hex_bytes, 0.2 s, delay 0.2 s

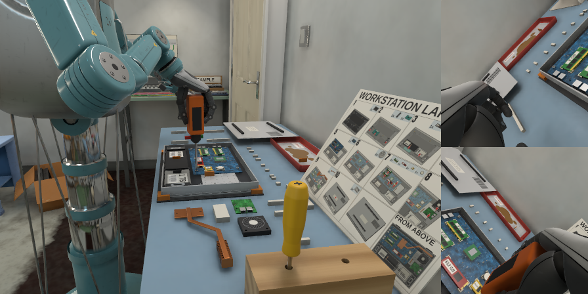R -68 173 814, 3 100 0, 94 -3 33, 36, tips 16 19 125, 21 70 125, 5 70 126. L -107 258 1153, 1 100 0, -100 1 -7, 28, tips 16 -17 107, 16 -77 108, 6 -43 74. Base. Camera 348, 0 30 95, 100 0 0

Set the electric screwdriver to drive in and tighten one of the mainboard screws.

800800800800800800C7D800800800800800800800800800800800800800800800B5A800800800800800800800800800800800800
